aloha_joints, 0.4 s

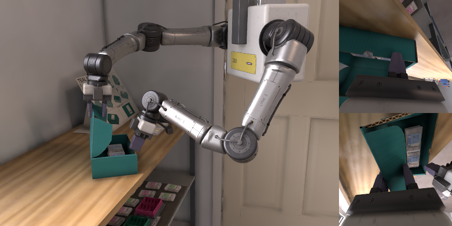R joints 94 1 -112 53 102 -71 -39, 658 12 194, 10 0 -100, -100 0 -10, 36. L joints 30 14 -41 103 13 -96 43, 538 90 81, 44 0 -90, -1 100 0, 0. Torso joints 376. Base. Camera 689 1155 483, -24 -94 -26, -97 26 -2
[0.520, 0.251, -0.720, 1.793, 0.229, -1.669, 0.758, 0.00, 1.632, 0.011, -1.961, 0.934, 1.780, -1.238, -0.677, 0.38, 0.376, 0.000, 0.000, 0.000]

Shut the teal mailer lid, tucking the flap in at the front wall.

[0.517, 0.251, -0.720, 1.788, 0.231, -1.665, 0.758, 0.00, 1.710, 0.098, -2.055, 1.282, 1.628, -1.073, -0.377, 0.37, 0.375, 0.000, 0.000, 0.000]
